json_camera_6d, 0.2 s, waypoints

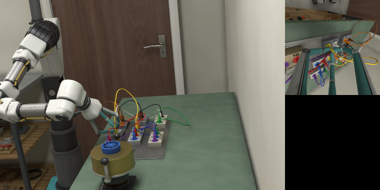R -114 130 1580, 49 48 73, 38 -87 32, 10, tips 0 -15 199, 9 4 197, -9 4 198. Base. Camera 664, -11 -94 -31
{"arm": {"position": [-0.114, 0.130, 1.580], "rotation": [-0.787, -0.122, 0.605, 0.377, -0.870, 0.316], "gripper": 0.010, "thumb": [0.000, -0.015, 0.199], "index": [0.009, 0.004, 0.197], "middle": [-0.009, 0.004, 0.198]}, "base": [0.000, 0.000, 0.000]}

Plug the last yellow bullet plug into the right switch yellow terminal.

{"arm": {"position": [-0.114, 0.133, 1.581], "rotation": [-0.787, -0.122, 0.605, 0.379, -0.870, 0.317], "gripper": 0.000, "thumb": [0.000, -0.015, 0.199], "index": [-0.001, 0.002, 0.194], "middle": [0.002, 0.002, 0.194]}, "base": [0.000, 0.000, 0.000]}
